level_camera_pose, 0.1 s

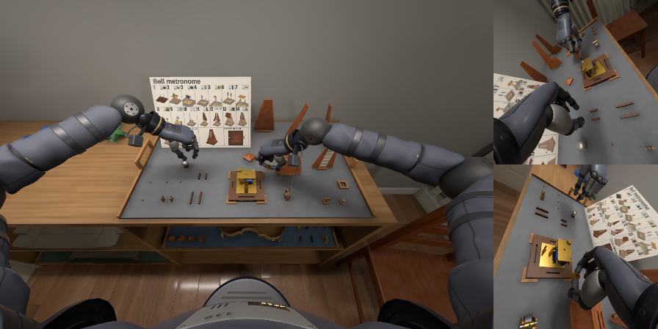R 79 483 388, 0 100 -1, -88 1 47, 4, tips 17 33 106, 18 59 108, 7 45 63, -10 43 55, -22 42 51. L -202 443 407, 0 100 0, -97 0 -26, 7, tips 15 -31 124, 15 -63 125, 6 -44 74, -10 -40 66, -21 -39 60. Base. Head 0 50. Camera 1410, 0 77 64, 100 0 0
R520621347500600499412501547004t500500500i500500500m500500500r500500500l500500500 L449611352500600500403500474007t500500500i500500500m500500500r500500500l500500500 B500500500 E500500

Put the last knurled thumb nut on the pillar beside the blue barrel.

R509621349500600500413501549000t501506498i501493497m500500501r500499500l501499501 Li500499500l500499499 E501500
